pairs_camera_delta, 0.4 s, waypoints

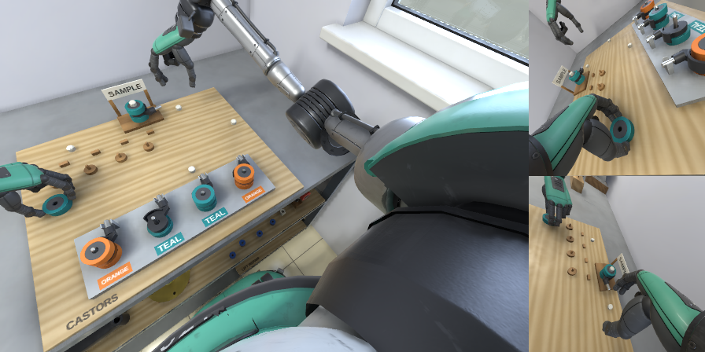R -233 -255 556, -8 54 84, -99 -11 -3, 60, tips 15 9 125, 24 84 126, 6 84 125, -10 40 66, -21 39 59. L -481 60 476, -7 55 83, -61 64 -47, 45, tips 15 -15 125, 24 -75 126, 6 -75 126, -10 -41 65, -21 -39 59. Base. Camera 498, 7 -54 -84

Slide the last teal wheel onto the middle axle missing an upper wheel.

R: position x=-1 y=+0 z=+0 grip=+1 thumb thumb_x=+0 thumb_y=+0 thumb_z=+0 index index_x=+0 index_y=+0 index_z=+0 middle middle_x=+0 middle_y=+0 middle_z=+0 ring ring_x=+0 ring_y=+0 ring_z=+0 little little_x=+1 little_y=+0 little_z=+0 | L: position x=+33 y=-12 z=-37 grip=-17 thumb thumb_x=+1 thumb_y=-19 thumb_z=-3 index index_x=-1 index_y=+10 index_z=-2 middle middle_x=+0 middle_y=+10 middle_z=-2 ring ring_x=+0 ring_y=+0 ring_z=-5 little little_x=+1 little_y=+0 little_z=-4 | base forward=+0 left=+0 turn_left=+0.0
